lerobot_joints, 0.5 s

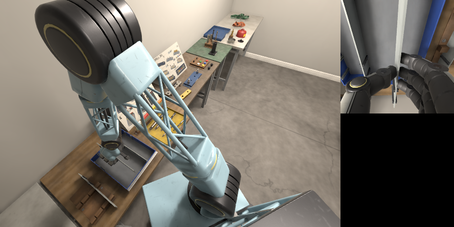R joints -42 32 0 135 -39 -5 -45, 447 365 134, 18 23 -95, -60 80 8, 0, tips 0 -11 175, 30 8 178, 0 9 177, -30 9 177. Torso joints 596. Camera 12 175 942, 59 -23 -78, -36 -93 0
{"j1.pos": -41.9, "j2.pos": 32.0, "j3.pos": 0.0, "j4.pos": 134.5, "j5.pos": -39.0, "j6.pos": -4.6, "j7.pos": -45.0, "grip.pos": 0, "thumb_x.pos": 0.0, "thumb_y.pos": -11.3, "thumb_z.pos": 175.0, "index_x.pos": 30.3, "index_y.pos": 8.4, "index_z.pos": 177.7, "middle_x.pos": 0.0, "middle_y.pos": 8.9, "middle_z.pos": 177.1, "ring_x.pos": -30.3, "ring_y.pos": 9.2, "ring_z.pos": 177.3, "t1.pos": 596.1}

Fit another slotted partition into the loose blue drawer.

{"j1.pos": -39.6, "j2.pos": 34.1, "j3.pos": -1.4, "j4.pos": 134.5, "j5.pos": -41.8, "j6.pos": -7.6, "j7.pos": -45.5, "grip.pos": 0, "thumb_x.pos": 0.0, "thumb_y.pos": 14.1, "thumb_z.pos": 160.6, "index_x.pos": 30.3, "index_y.pos": -5.6, "index_z.pos": 170.9, "middle_x.pos": 0.0, "middle_y.pos": -2.9, "middle_z.pos": 171.6, "ring_x.pos": -30.3, "ring_y.pos": -3.8, "ring_z.pos": 171.5, "t1.pos": 595.9}
